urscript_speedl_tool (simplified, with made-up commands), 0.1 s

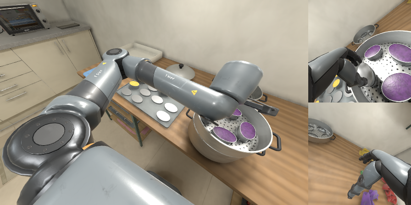R 557 190 9, 0 100 0, 82 -1 58, 96, tips 17 -13 122, 29 106 123, 6 107 125, -18 107 121. L 244 328 256, 1 100 2, -56 2 -83, 52, tips 17 -13 124, 27 -82 125, 6 -80 125, -13 -40 67. Base. Camera 500, 0 76 66, 100 0 0

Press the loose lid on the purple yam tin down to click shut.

right: speedl(in_tool([0.000, 0.000, 0.000, 0.00, 0.00, 0.00]), a=5)
right: rq_move(0)
right: set_thumb([0.000, 0.000, 0.000])
right: set_index([0.000, 0.000, 0.000])
right: set_middle([0.000, 0.000, 0.000])
right: set_ring([0.000, 0.000, 0.000])
left: speedl(in_tool([0.000, 0.000, 0.011, 0.00, 0.00, 0.00]), a=5)
left: rq_move(125)
left: set_thumb([0.000, 0.000, 0.000])
left: set_index([-0.001, -0.010, 0.000])
left: set_middle([0.000, 0.010, 0.000])
left: set_ring([0.000, 0.000, 0.000])
set_base([0.000, 0.000, 0.00])
